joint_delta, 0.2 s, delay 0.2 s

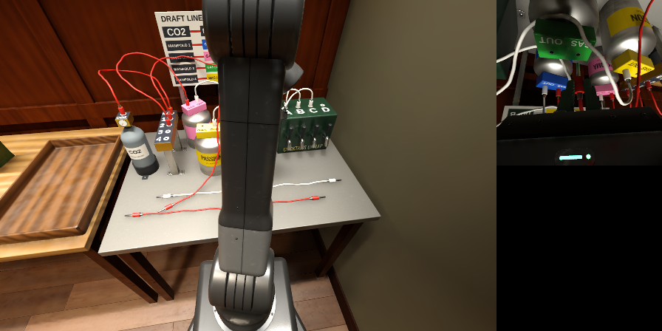R joints 10 25 82 37 50 -64, 617 -49 285, 52 37 -77, -58 82 0, 14. Torso joints 403. Base. Head -2 45. Camera -87 -4 697, 71 -3 -71, -4 -100 0

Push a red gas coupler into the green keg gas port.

R500499500499500500486 B500500500
